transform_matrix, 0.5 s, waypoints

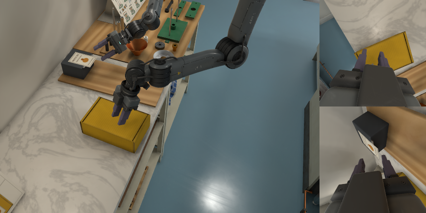R 247 -332 125, 77 -48 -43, -16 51 -85, 52. L 520 18 170, 35 -13 -93, -35 -94 0, 36. Base. Camera 1053 523 1078, -56 -35 -75, -57 82 5
right matrix: -0.623 -0.160 0.766 0.247 -0.718 0.507 -0.478 -0.332 -0.312 -0.847 -0.430 0.125; gripper: 0.052
left matrix: 0.870 -0.348 0.350 0.520 -0.323 -0.937 -0.131 0.018 0.374 0.001 -0.927 0.170; gripper: 0.036
base: 0.000 0.000 0.000

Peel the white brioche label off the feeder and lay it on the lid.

right matrix: -0.617 -0.165 0.769 0.280 -0.723 0.505 -0.472 -0.351 -0.311 -0.847 -0.431 0.106
left matrix: 0.870 -0.348 0.350 0.520 -0.323 -0.937 -0.130 0.018 0.374 0.000 -0.928 0.170
